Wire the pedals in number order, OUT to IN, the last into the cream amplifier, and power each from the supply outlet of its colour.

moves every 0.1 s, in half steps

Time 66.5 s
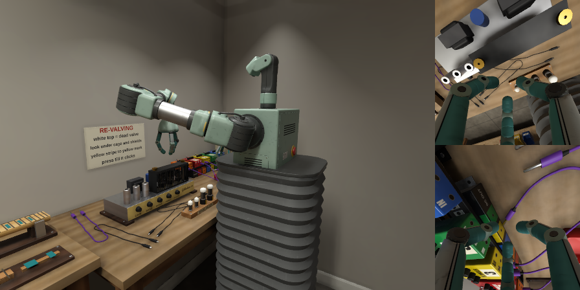C510 R507595665476597496513500401032t500476647i521512646m479512646e574519622 L444552516500600500551500586031t500524647i520488646m480488646e431495447

R500508497502498499500
hold
hold
hold
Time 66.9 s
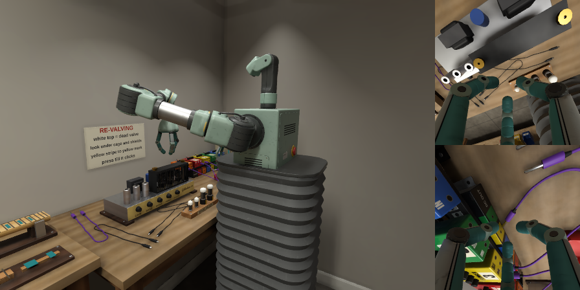C510 R507596666476597497514500401032t500476647i521512646m479512646e573520622 L444552516500600500551500586031t500524647i520488646m480488646e431495447

R500510493500504500500
R496524488500508500500
R488548481500514500500
R486564478500520500500
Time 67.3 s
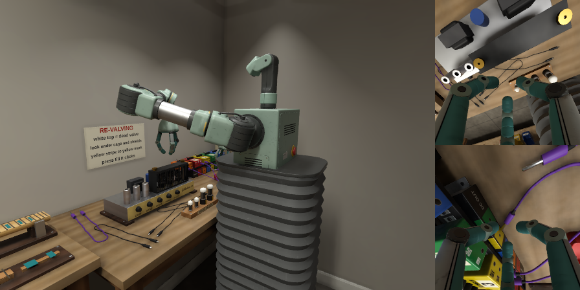C510 R506601664476597498509500400032t500476647i521512646m479512646e573522622 L444552516500600500551500586031t500524647i520488646m480488646e431495447

R487570480501518502500
R491564484501514502500
R494550489
R500538493
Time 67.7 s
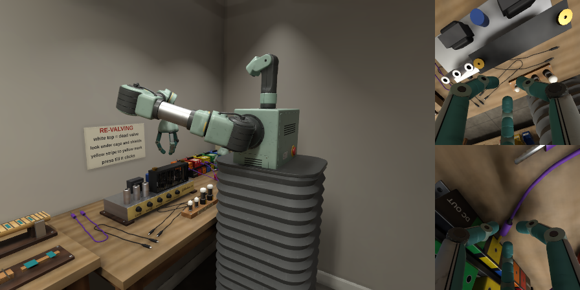C510 R504612662476597500501500400032t500476647i521512646m479512646e571527622 L444552516500600500551500586031t500524647i520488646m480488646e431495447

R501524494
R502514496t500504500i497499500m503498500
R500508497t500505500m504497500
R500508497t500508500i495497501m507496500
